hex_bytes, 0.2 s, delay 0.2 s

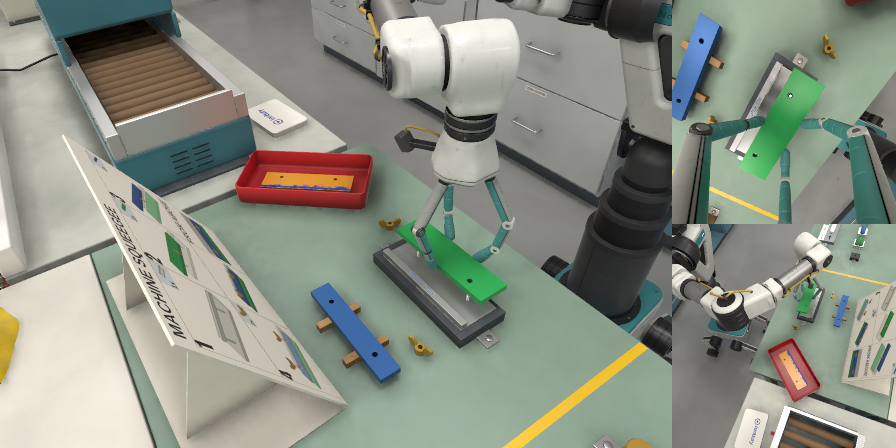R 138 514 517, 0 100 0, 84 0 54, 58, tips 0 -40 199, 28 19 199, -28 19 199. Camera 1427, -5 66 75, 100 7 0

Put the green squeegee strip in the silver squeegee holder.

7FC80880E80080080EC05800800800800800800800800800
